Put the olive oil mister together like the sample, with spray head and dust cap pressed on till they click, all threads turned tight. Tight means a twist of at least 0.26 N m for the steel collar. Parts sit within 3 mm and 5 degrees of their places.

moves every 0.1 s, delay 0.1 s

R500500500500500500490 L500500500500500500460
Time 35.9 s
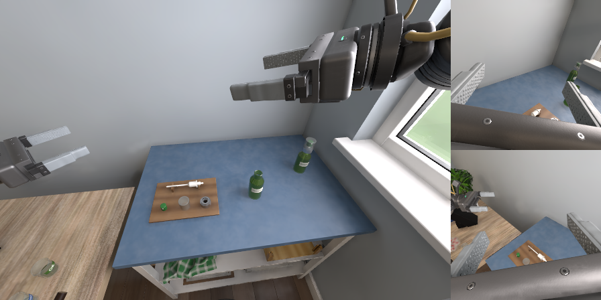C542 R508521318419529551550490586110e625490271 L407561329562507578578502438110e351602236

R498504506499501501500e498503510 L503505501495499497460
R495511517499503502500e494507526 L507514503488497493460
R491522530498506503500e487512542 L513527506477493489460
R489534542497509504500 L518538509466491486460
R488544546496510505500 L521545509459488484471
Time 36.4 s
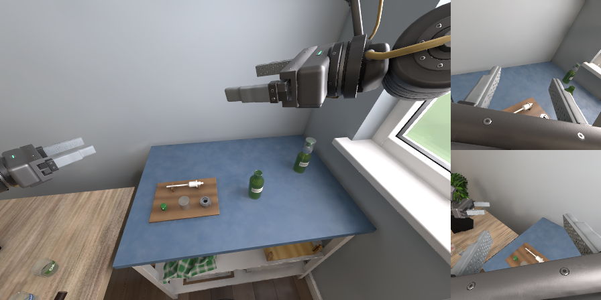C542 R504528328422528556556494582100e620494285 L412570331558522579581475447054e349598239

R488550545496511505500 L521547508455486484500e494467541
R490556540497512504500 L521547506455483486500
R492558534497512503500e467525548 L521545505456481490500e508465560
R494562528497512502500e467531546 L519543504459479493500e510459557
R495564522497511501500e467537545 L517539504462477495500e510455552
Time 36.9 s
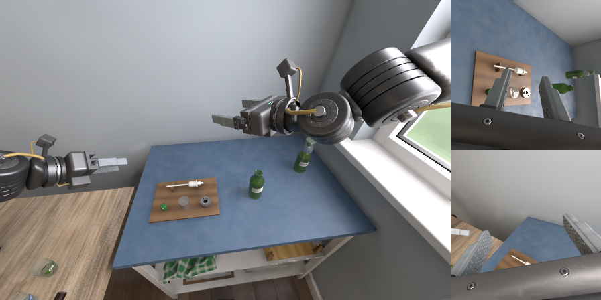C542 R499556347432527569572503570100e604505310 L422593335545564562578438507040e350581263

R497567514498511500500 L517538503466474496500e514454547
R498568508498512499500 L518539504469470497500e521453548
R499568502498512499500 L518541505473466498500e528459548
R500564496498511499500 L517541506478462499500e535465548
R502556492498509499500e482563521 L515537505485464501500e536475543
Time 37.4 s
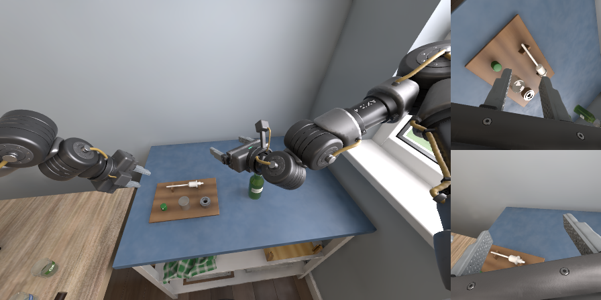C542 R498590351447531579584504554100e589532329 L431613338522588541552453572040e362561287

R502541491498507498500e486546511 L512528504493471501500e532484533
R501525492 L508517502498481500500
R500510495500502499500 L503507500500490500500
hold
hold
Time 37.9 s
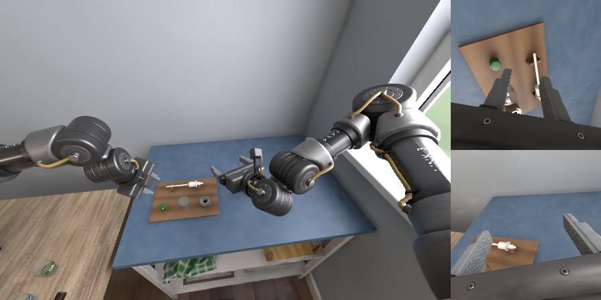C542 R499601348453533582587503548100e584545332 L434621339509591541528459587040e371557297

hold
hold
hold
B500500495
R500500500 B500500481
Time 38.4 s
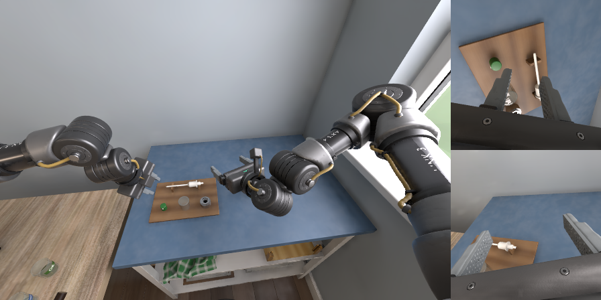C542 R499601348453533582587503548100e584545332 L435621339509591541528459586040e371557297

B500500462
R503500500 L503500501 B500500447
R504500500 B500500439
L502499501500501500500 B500500440
B500500450
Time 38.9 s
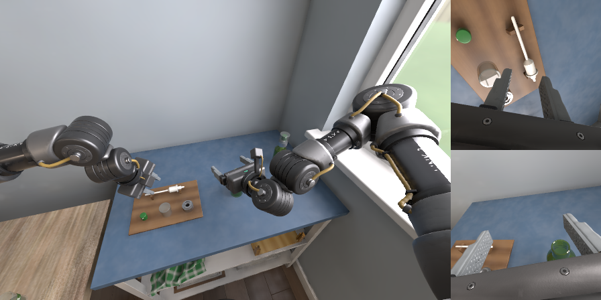C542 R499602348453533582587504548100e584545332 L435621339509591540529459586040e371557296

L498500499 B500500466
B500500485
R497500500 L497500498
L498500499
L499500500500499500500
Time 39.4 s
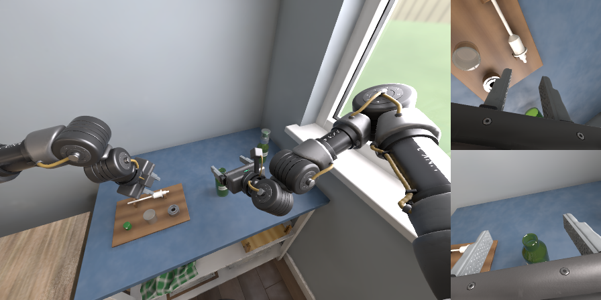C542 R499601348453533582587503548100e584545332 L434621339510591540529459586040e371557296

hold
hold
hold
hold
R500502499 L500501500500499500500
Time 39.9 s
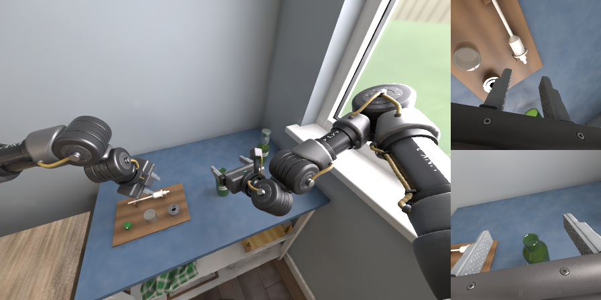C542 R499602348453533582587503548100e584545332 L434621339509591540528459587040e371557296

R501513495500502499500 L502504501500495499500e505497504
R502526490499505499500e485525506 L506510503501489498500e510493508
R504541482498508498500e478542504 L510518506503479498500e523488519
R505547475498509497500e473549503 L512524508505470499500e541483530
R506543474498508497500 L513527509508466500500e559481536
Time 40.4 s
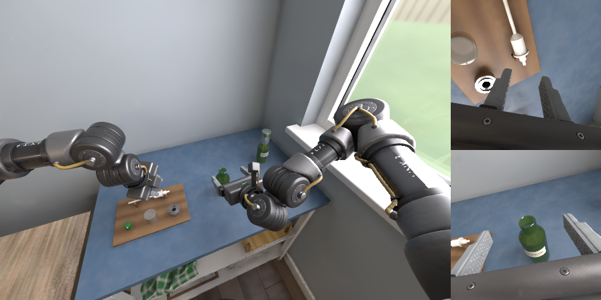C542 R500616341462536585591502540100e577560334 L438628341500589545504455589040e380553303

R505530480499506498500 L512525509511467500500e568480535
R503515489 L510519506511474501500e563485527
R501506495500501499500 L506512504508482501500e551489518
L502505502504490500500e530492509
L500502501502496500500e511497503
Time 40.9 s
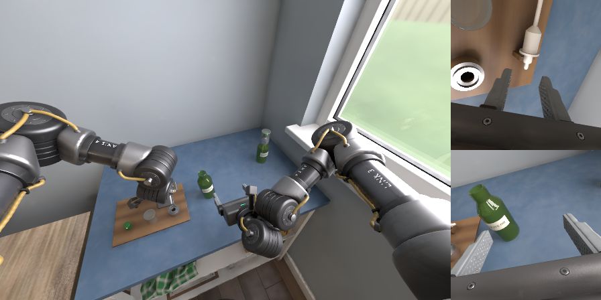C542 R501624336467537587594500535100e571569334 L442636344480582554471443577040e406546315

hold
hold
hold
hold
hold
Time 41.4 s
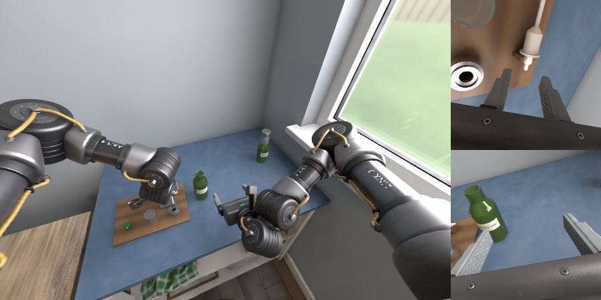C542 R501624336467537587594500535100e571569334 L442636344480582554471442576040e407546315

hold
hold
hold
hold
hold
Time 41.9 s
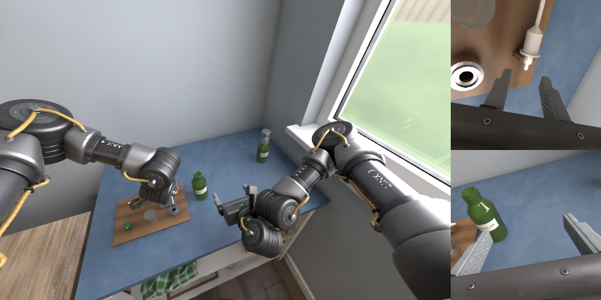C542 R501624336467537587594500535100e571569334 L442636344480582554471442576040e407546315

hold
R494503501500499500490 L498507504500500500479e501498500
R487507502500498500500 L496514508e501499500
R479512504500496500500 L496518510e504499501
R474515505501495501500 L496516510e504499501
R468518506501494501500 L497511507e503500501
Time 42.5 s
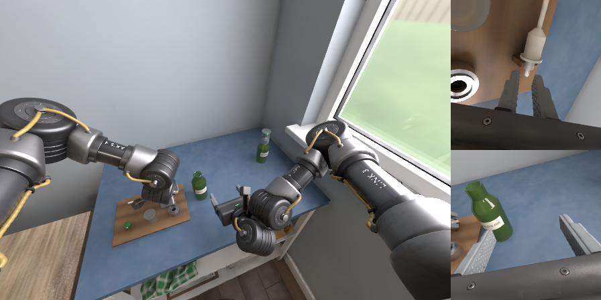C542 R494628337463537585592500540090e563569334 L440642348479582554471442576019e408546316

R465521507501494500500 L498505503499500500481
R464520509501494500500
R467519511501495501500 L500498500
R473515513501496501500 L500489500
R478513515500497500500 L501476500501500498500
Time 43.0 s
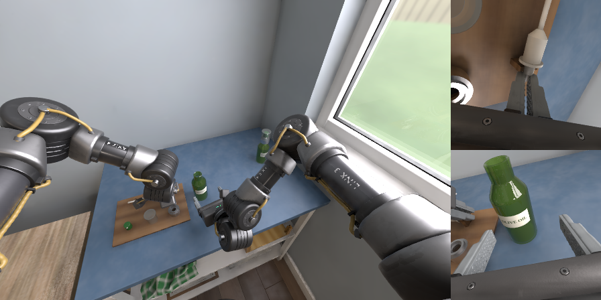C542 R477638342455534582588500548090e540563332 L440642349479582553471443577005e408545315

R483509517 L504463499501499493500
R486507517 L507456499500497486500
R489506516 L511452500500497477500e450471475
R492505512 L515450501501497469500e437480466
R495502507 L517448501503497465500e431492460
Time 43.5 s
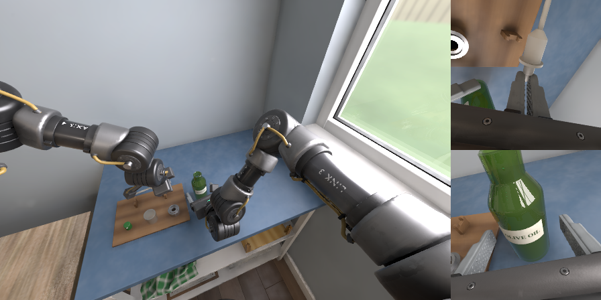C542 R470642351454534582587500549090e529558329 L444621349502584554452453575005e390532306

L518447501504498464500e433504457
L519446502506500464500e439512456
L519446502507502465500
L519447501509503466500
L520449501511504466500
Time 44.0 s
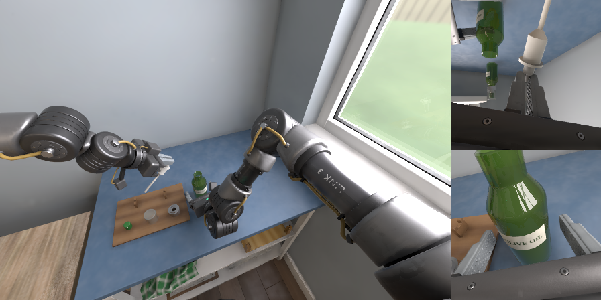C542 R470641351454534582587500549090e529558330 L453594349547564561433482572005e362537286

L523454501513505467500
L526459502514505468500
Re500500500 L530467502516505470500e495548495
L531476501516505473500e505552504
L528486500514504479500
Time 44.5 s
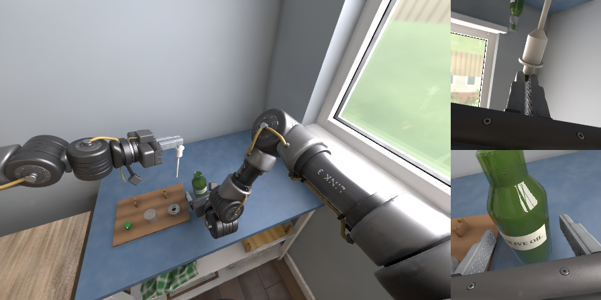C542 R470642351454535582587500549090e529558330 L467576350574517565435499576005e356558281

L521494500510502485500
L513499500506501492500
hold
hold
hold
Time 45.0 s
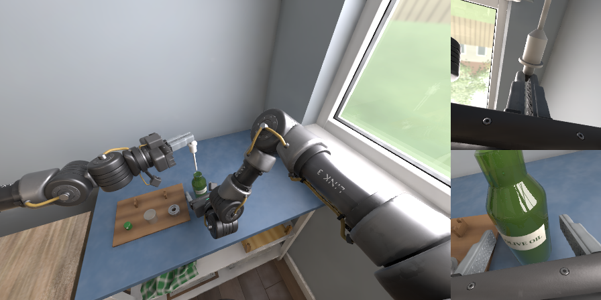C542 R470642351454534582587500549090e529558330 L472574350577500564436500577005e359569283

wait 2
R501500500500499500460 L501510500
R501500500500499500460 L502520500
R501500500500500500460 L501534500
L500542500e505527496
R501500500500500500460 L500547500e506529495
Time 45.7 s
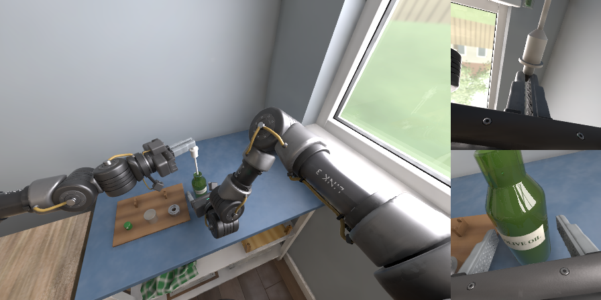C542 R471642351454535582587500549067e528557329 L473584350577500564436500577005e361578282

R500499500501500500460 L501544500e507527496
R500499500501500500490 L500536499e506523496
R500500499500500500490 L500527499e504515497
R500500500500500500490 L500522499
L501519500
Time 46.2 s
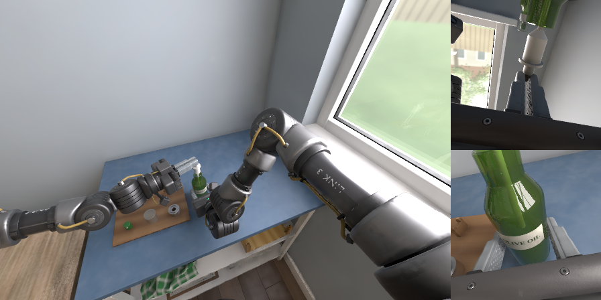C542 R471642351454534582587500550055e528557329 L473601349577500564436500577005e363587280

L500519500
L500516500
L500512500
L500506500
L500502500
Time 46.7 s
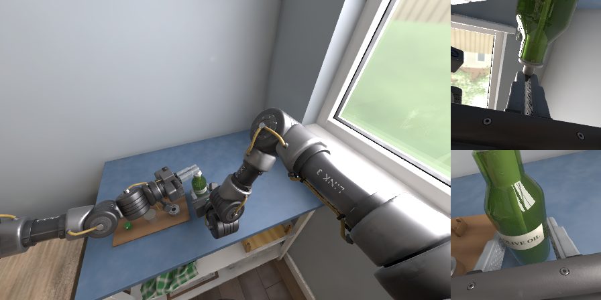C542 R470642351454534582587500549055e528557329 L473609349577500564436500577005e365592279

hold
hold
L500500500500500500512
hold
hold
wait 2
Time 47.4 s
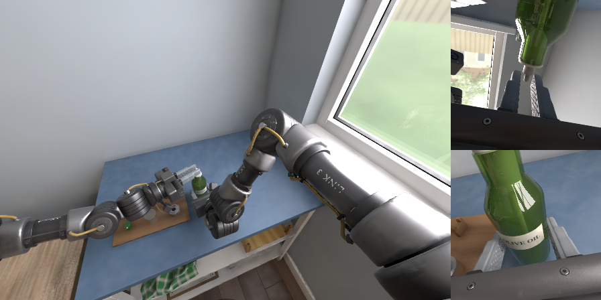C542 R470642351454534582587500549055e528557329 L473610350577500564436500577017e365592279

hold
L497496497500500501500
L491490491499501502500
L486487486494504508500
L484491482486509518500
L484499481481513527540
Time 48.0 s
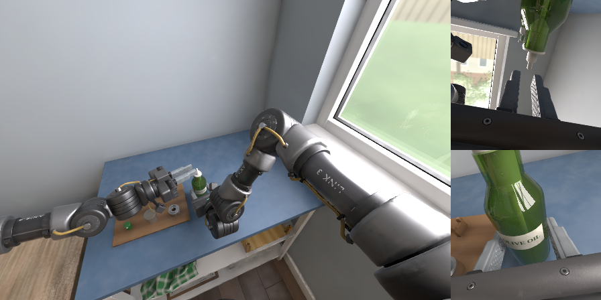C542 R471642352454534582587500549055e528557329 L469606345580514559441500581017e358581277

L484508482478515534540e494419517
L483519483478516538540e511424529
L482528484480516541532e526431537
L481537483482516542500e541443543
L479542483484516543500
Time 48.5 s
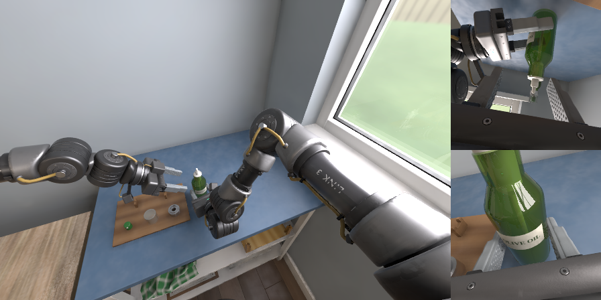C542 R470642351454534582587500549055e528558329 L460617336561575524464499593066e364547290

L478545484486515543500
L479544486489515541500
L482539488492513535500
L486531491495510528500
L491520495498506518500
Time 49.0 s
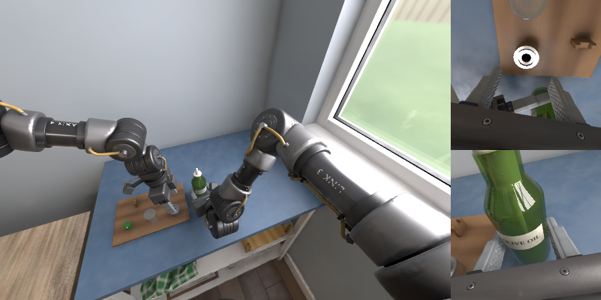C542 R470641351454534582587500549055e528557329 L450636329508600501487500599066e394537309

L496510497499503509500
hold
L500500500
hold
L500501500e501497500
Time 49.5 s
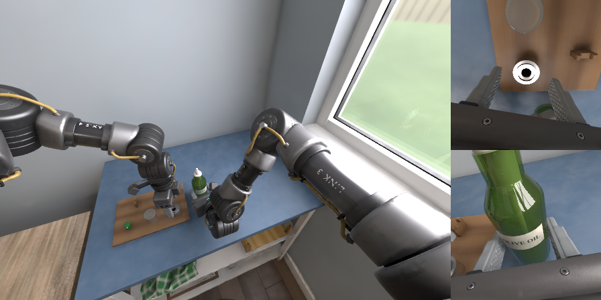C542 R470641351454534582587500549055e528557329 L449638329500600500489500599066e399538312

L500508500
L500515500
L500520500
L500520500
L500514499
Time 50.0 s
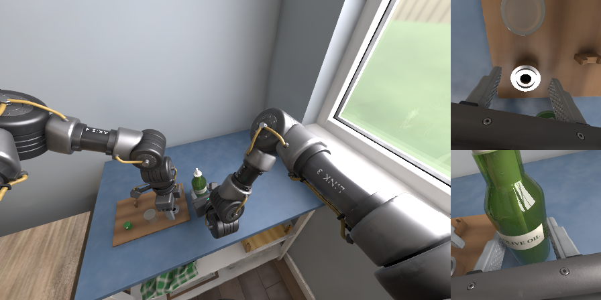C542 R470642351454534582587500549055e528557329 L449645329500600500489500599066e400542313

L500507500500500500460
L500502500500500500460
L500500500500500500460
L500500500501500500460
L500500500501500500460
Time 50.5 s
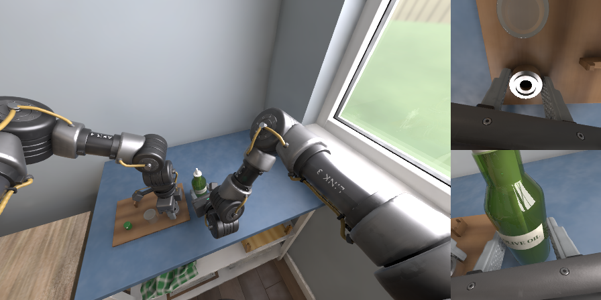C542 R470642351454534582587500549055e528557329 L449647329500600500489500599039e400544313

L500500499500500500490
L500498499500500500490
L500488500500500500490
L501475501500499500500
L504460504500494500500e499470495
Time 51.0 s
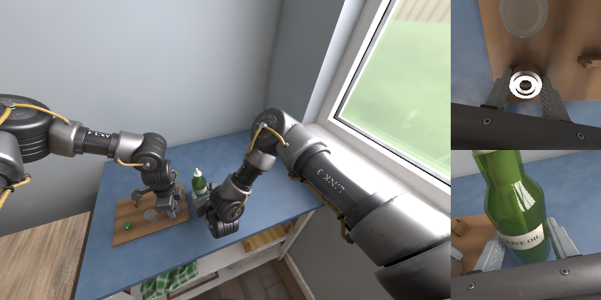C542 R470642351454534582587500549055e528557329 L449643329500600500489500599039e400541312

L508449507500487500500e503463494
L513443511499479500500e508461494
L517441514499472500500e512463494
L521443517500465500500
L523447520500460500500e525466495
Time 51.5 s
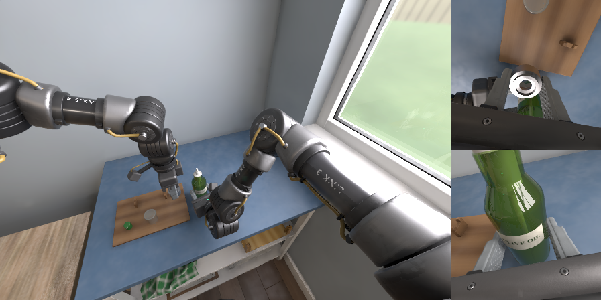C542 R470642351454534582587500549055e528557329 L455616335500600500452500588039e404523310

L526459522500456500500e531473498
L526473523500455500500e533485502
L527487523500455500500
L524497522500458500500e530504507
L519504516500467500500e526503505
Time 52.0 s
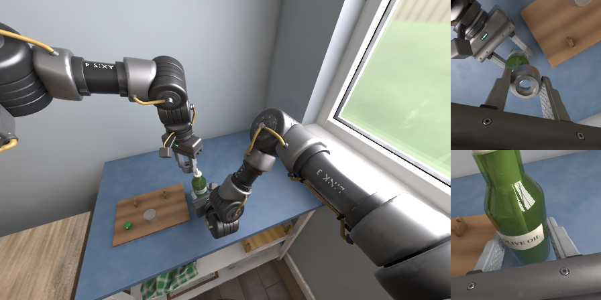C542 R470642351454534582587500549055e528557329 L468603346500600499405500531039e420517311

L513505511501477500500e518503503
L507504505501488500500e508503502
hold
L500500501
hold
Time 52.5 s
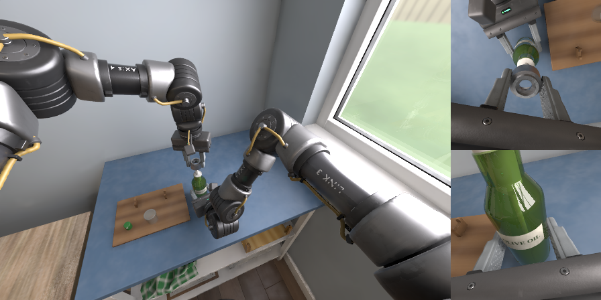C542 R470642351454534582587500549055e528557329 L472605349500600500400500509039e425518312

hold
L500509499
L500517499
L500523499
L500520500
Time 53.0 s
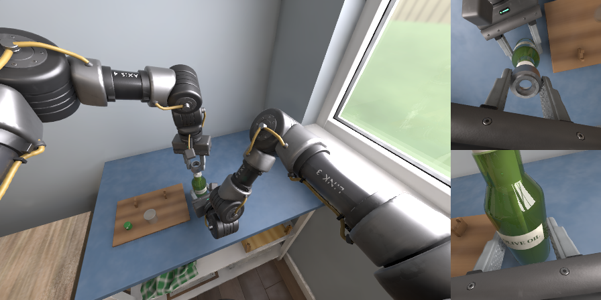C542 R470642351454534582587500549055e528557329 L472610349500600500400500509039e425522313

L500515499
L500509500
L500505500
L500504499
L500505499
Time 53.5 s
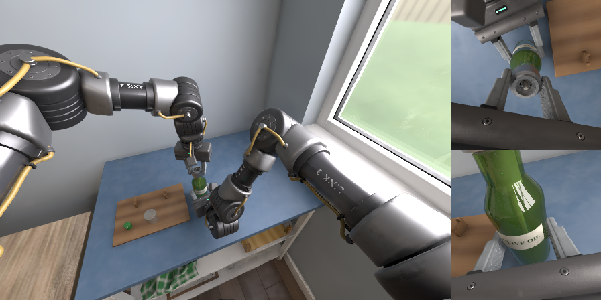C542 R470642351454534582587500549055e528557329 L472615348500600500400500510039e425525314

L500506499
L500505500
hold
hold
L500502500500523500500e503494498
L500502500500547500500
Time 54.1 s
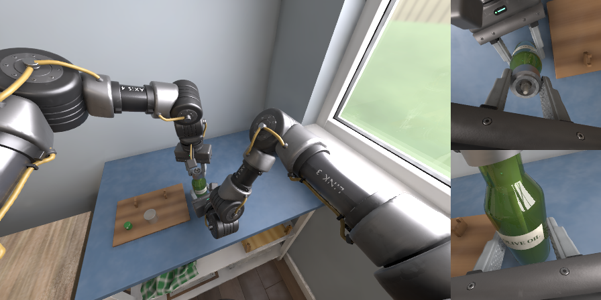C542 R470642352454534582587500549055e528557329 L472617348500600500401500511039e425526315

L500502500500562500500
L500502500500563500500e508486496
L500502500500563500500
L501502500500563500500
L501502499500563500500e509487495
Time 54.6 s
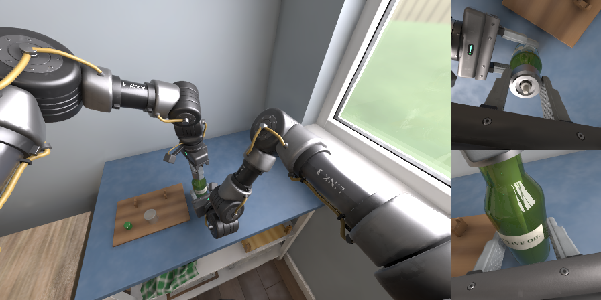C541 R470642352454534582587500549055e528558329 L472617349500600500458500591039e428519313

L501502499500563500500e506493497
L501502499500563499500
L501502499500563499500e500500500
L501502499499564499500e499502501
L501502499499563500500e499503501
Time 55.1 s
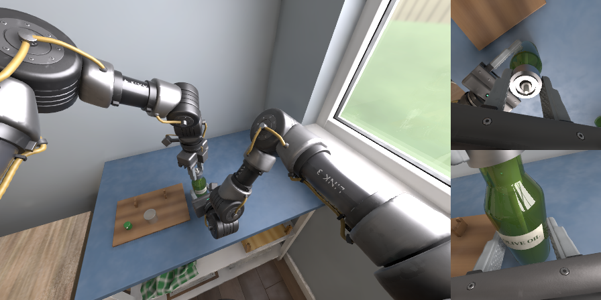C542 R470642351454534582587500549055e528558329 L472617349500600500560500580039e430516311

L501502499499563500500e499503501
L501502498499562500500e498501500
L500502498499563499500e499500500
L500502498499563499500e499500500
L500502498499564500500e498503501
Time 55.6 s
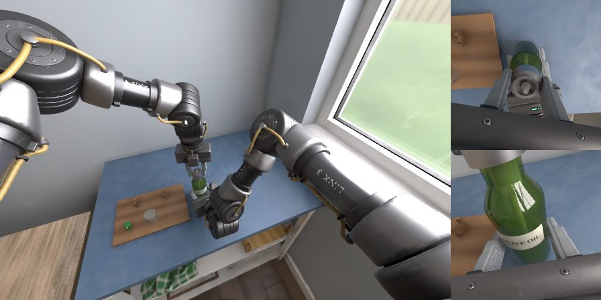C542 R470642351454534582587499549055e529558330 L472617349500600500599500485039e430516311

L500502498499563500500
L500502498499562500500e499502501
L499502498499562500500e498502501
L499502499499562500500e500502501
L499502499499563500500e500502501
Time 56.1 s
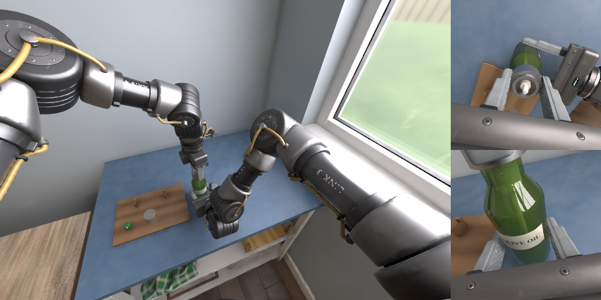C542 R470642351454534582587499549055e528558329 L472617349500600501534501406039e430516311

L499502499499563501500e500502501
L499502499499563500500e501500500
L499502499499563500500
L499502499500563500500
L499502499500563501500
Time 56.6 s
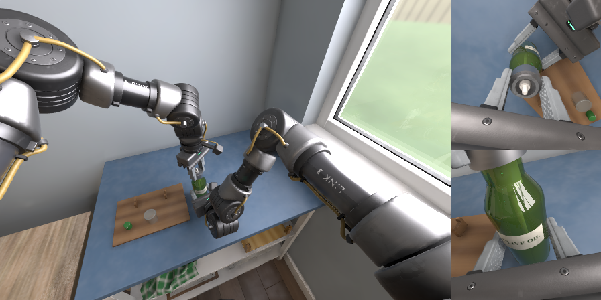C542 R470642352454534582587500549055e528557330 L472617349500600500433500425039e432514311

L499502500500559501500
L499502500500539501500
L499501500500517500500
hold
hold
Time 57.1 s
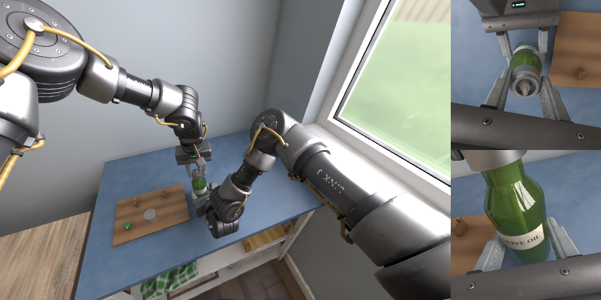C542 R470642351454534582587500549055e528557329 L472617348500600500401500483039e435511309

L500502500500500500513
hold
hold
hold
L500499500500496500500
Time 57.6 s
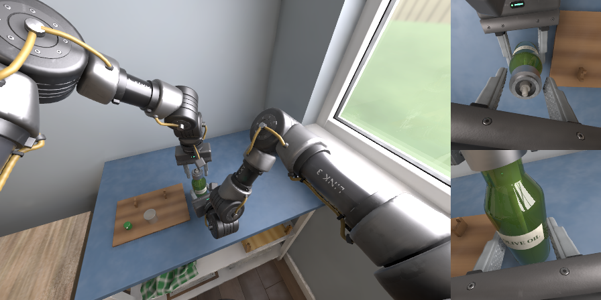C542 R470642351454534582587500549055e528557329 L472618348500600500401500483052e435511309

L500499500500475500500
L500499500500452500500
L500499500499439500500
L500500499499436500500
L500499500500434500500
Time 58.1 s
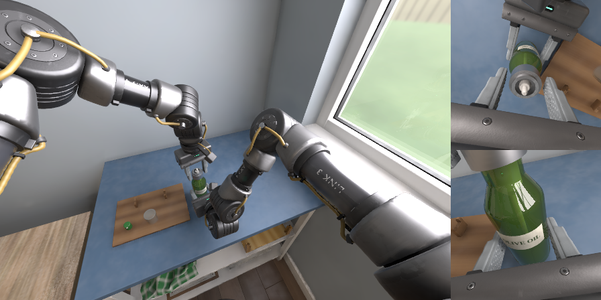C542 R470642351454534582587500549055e528557329 L472618348500600500431500427052e431516311

L500500499500434501500
L500499499500435500500
L500499500500436500500
L500500500500436500500
L500500500500435500500
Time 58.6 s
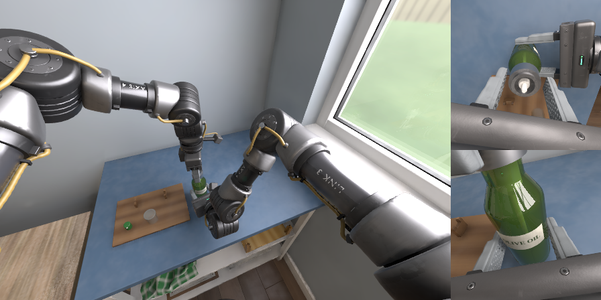C542 R470642351454534582587500549055e528557329 L472617348500600500536500407052e426523314

L500500500500435500500
L500500500500435500500e496511503
L500500500499435500500e500504501
L500500499499435500500
L501500500500436500500e500500500
